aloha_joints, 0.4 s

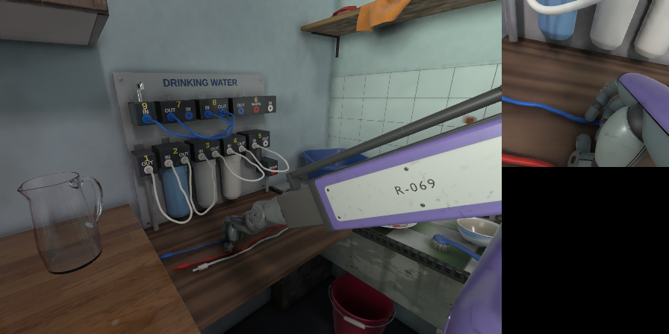R joints -3 60 85 15 -10 18, 697 73 4, 26 37 -89, 93 -36 12, 5, tips 16 30 105, 18 64 105, 6 37 87, -9 32 78, -18 32 70. Torso joints 708. Base. Camera 128 370 462, 77 -56 -31, -60 -80 -3
[-0.051, 1.043, 0.085, 0.254, -0.173, 0.316, 0.05, 0.016, 0.030, 0.105, 0.018, 0.064, 0.105, 0.006, 0.037, 0.087, -0.009, 0.032, 0.078, -0.018, 0.032, 0.070, 0.708, 0.000, 0.000, 0.000]

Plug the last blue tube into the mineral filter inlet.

[-0.053, 1.054, 0.084, 0.235, -0.183, 0.334, 0.04, 0.017, 0.032, 0.104, 0.018, 0.064, 0.104, 0.006, 0.037, 0.087, -0.009, 0.032, 0.077, -0.018, 0.033, 0.070, 0.708, 0.000, 0.000, 0.000]
